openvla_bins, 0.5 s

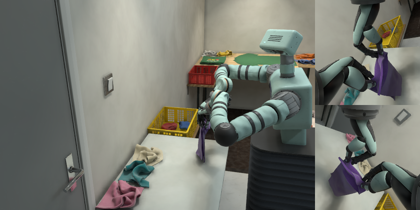R 257 71 1623, 0 94 35, -99 6 -16, 2, tips 13 34 104, 18 48 106, 3 50 104. L 237 105 1561, 2 92 39, 72 26 -65, 1, tips 14 -25 105, 18 -39 105, 3 -37 105. Base. Camera 997, -3 -93 -36

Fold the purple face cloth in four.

95 158 151 128 129 126 0 128 128 128 128 128 128 128 128 128 95 158 152 126 129 127 0 128 128 128 128 128 128 128 128 128 128 128 128
